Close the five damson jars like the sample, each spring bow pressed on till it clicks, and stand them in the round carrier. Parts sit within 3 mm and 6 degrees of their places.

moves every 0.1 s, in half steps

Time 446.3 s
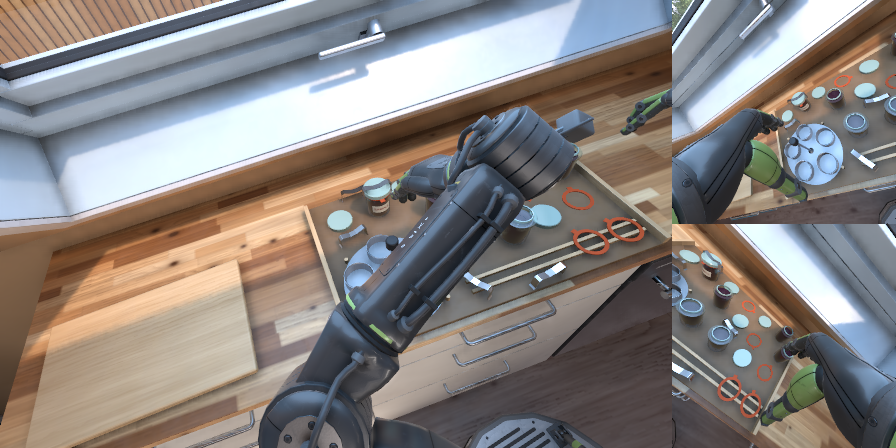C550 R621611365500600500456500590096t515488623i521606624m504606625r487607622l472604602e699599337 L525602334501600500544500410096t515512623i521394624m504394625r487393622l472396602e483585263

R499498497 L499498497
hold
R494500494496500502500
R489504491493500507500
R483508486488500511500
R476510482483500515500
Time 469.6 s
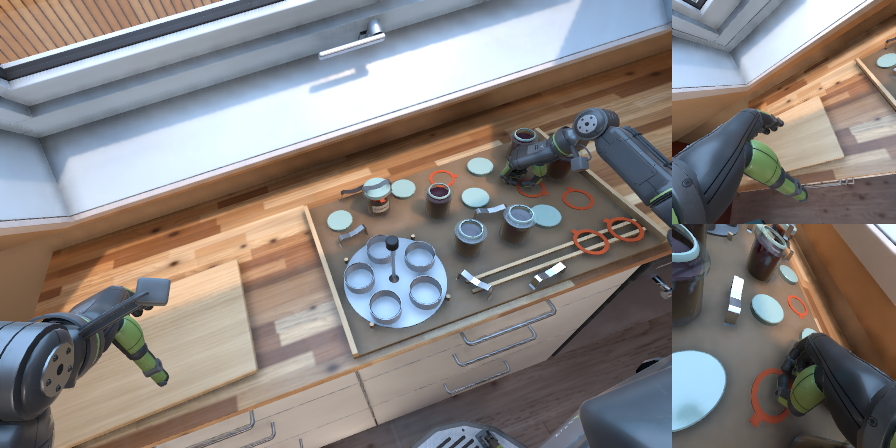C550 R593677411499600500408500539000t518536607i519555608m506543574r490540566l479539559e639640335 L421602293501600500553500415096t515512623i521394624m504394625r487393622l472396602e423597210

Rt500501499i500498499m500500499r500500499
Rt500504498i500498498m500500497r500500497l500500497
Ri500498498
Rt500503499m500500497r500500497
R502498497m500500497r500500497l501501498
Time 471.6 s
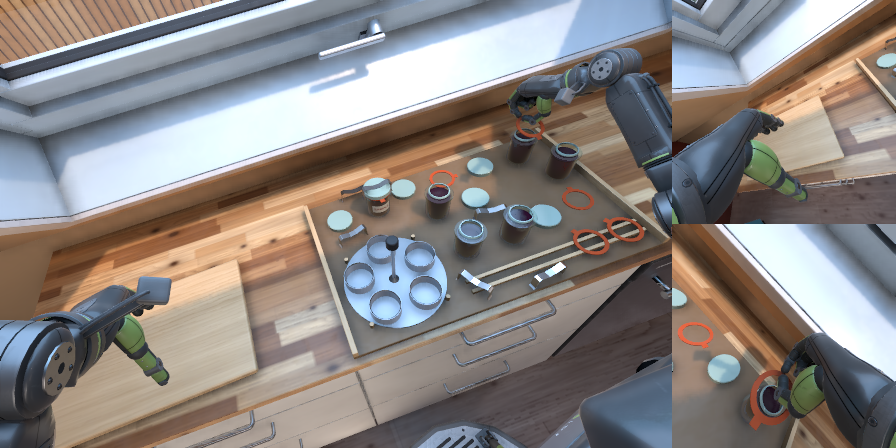C550 R594642437488598516444480580000t517535606i519553607m507544567r490541560l479540554e631630344 L421602293501600500553500415096t515512623i521394624m504394625r487393622l472396602e423597210

hold
hold
hold
hold
hold
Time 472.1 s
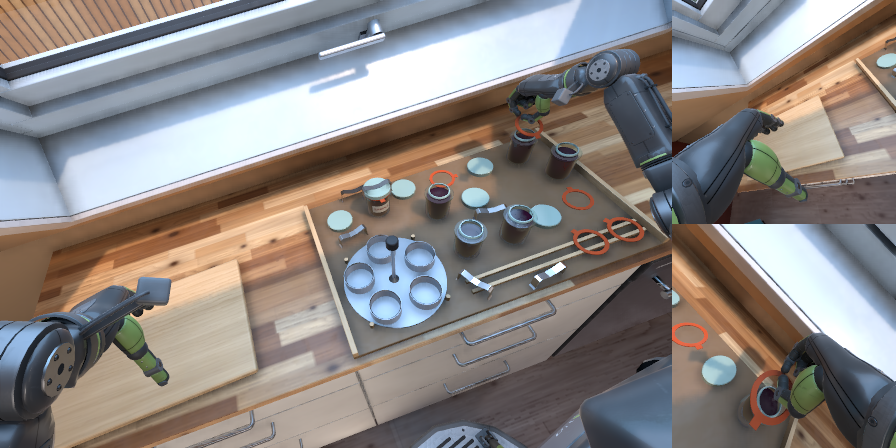C550 R594642438488598517444479580000t517535606i519553607m507544567r490541560l479540554e631630344 L421602293501600500553500415096t515512623i521394624m504394625r487393622l472396602e423597210

R506512506498500499500
R511526512494500498500
R512532515492500497500
R509532515493502496500
R507528512495502497500
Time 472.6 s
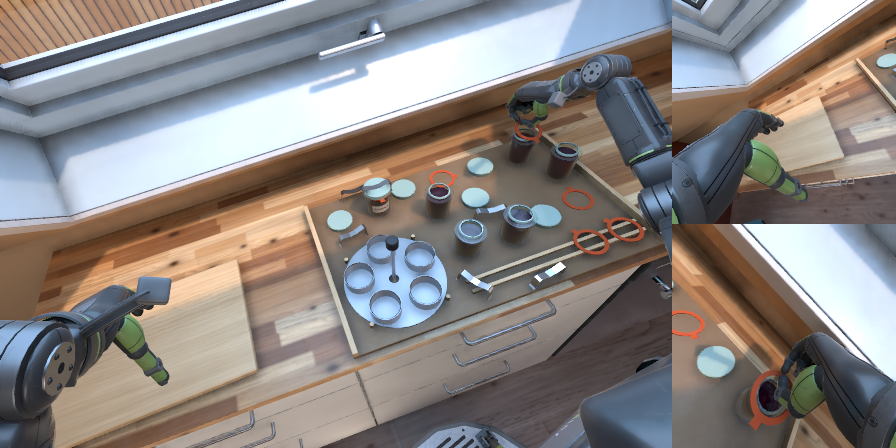C550 R597650441490599512444485582000t517535606i519553607m507544567r490541560l479540554e627629346 L421602293501600500553500415096t515512623i521394624m504394625r487393622l472396602e423597210

R506522506497500498500
R505516503
R499514502
R496512502
R496510502
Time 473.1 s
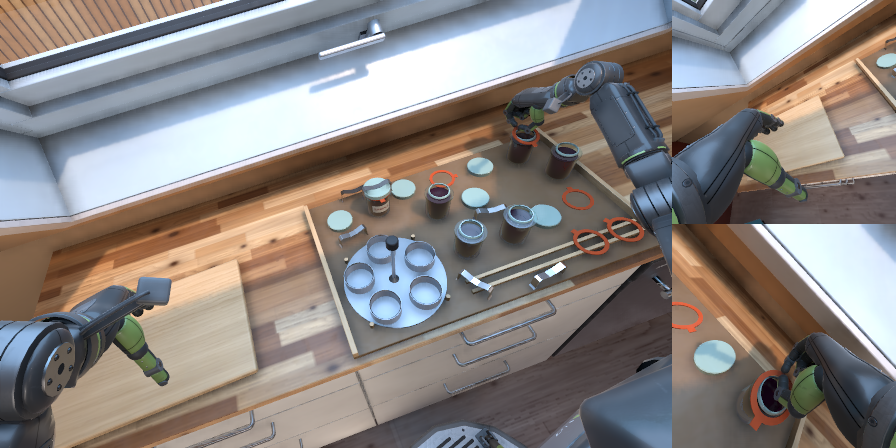C550 R597655443491599511444486582000t517536606i519553607m507544567r490541560l479540554e624629347 L421602293501600500553500415096t515512623i521394624m504394625r487393622l472396602e423597210

R497504501
hold
hold
Ri500498500m500500499l500500499
Rt500501500i500499500l500500499
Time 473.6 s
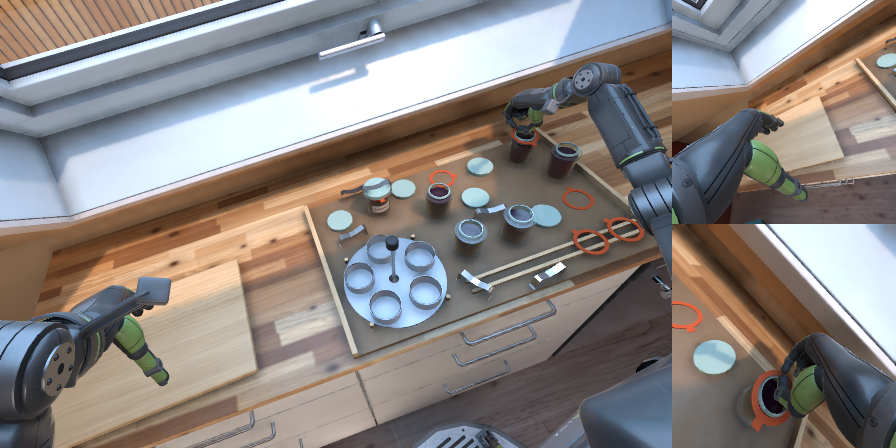C550 R596655443491599511444486582000t517536606i519553608m507544567r490541560l479541554e624629348 L421602293501600500553500415096t515512623i521394624m504394625r487393622l472396602e423597210

Rt500499500i500501500m500500501l500500501
Rt500496500i500504499m500500501l500500501
Rt500494500i500506500
Rt500496500i499509500m500500502r500500502l500500502
Rm500500505
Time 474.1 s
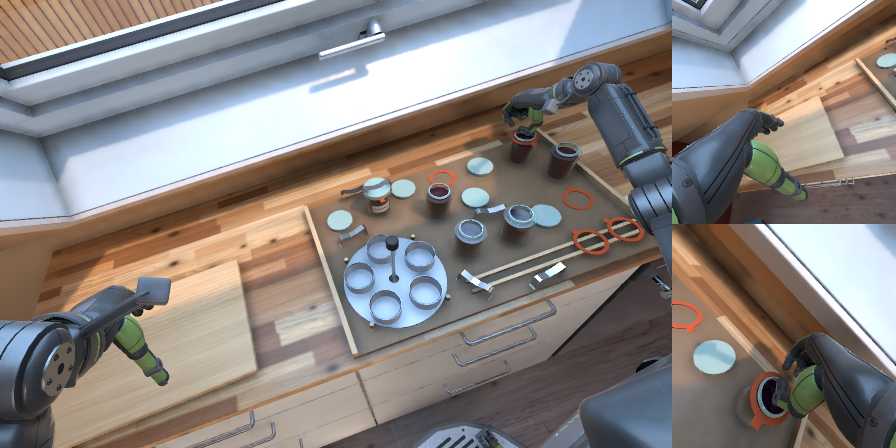C550 R596655443491599511444486582006t517531606i519560607m507543569r490541561l478540555e624629347 L421602293501600500553500415096t515512623i521394624m504394625r487393622l472396602e423597210

Ri499504500
Rm500500504r500500502l500500502
R501490498r500500502
R501482498r500500502
R502468489m500500501r500500502l500500501
